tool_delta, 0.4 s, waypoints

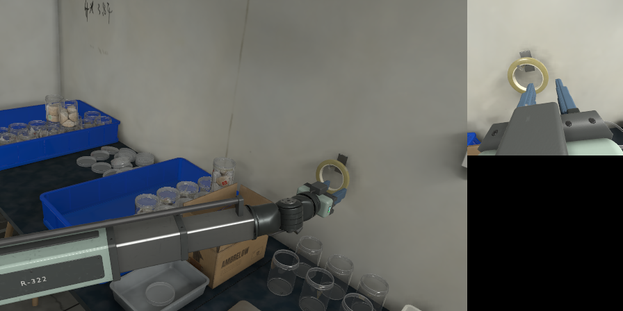R 356 518 1008, 68 0 73, 73 0 -68, 42. Camera 852, 6 41 91, 99 -14 0

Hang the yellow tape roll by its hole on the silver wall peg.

R500501459
